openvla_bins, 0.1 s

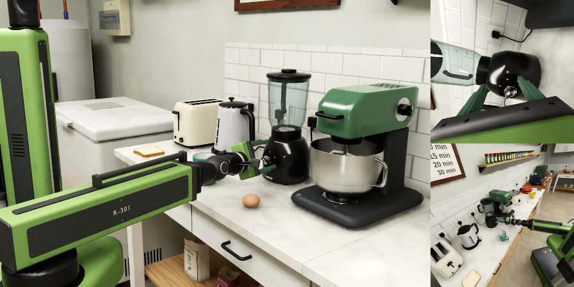R 173 37 1394, 67 -13 73, 27 96 -8, 76. Camera 506, 0 -97 -26

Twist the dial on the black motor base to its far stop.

128 128 128 128 127 129 176
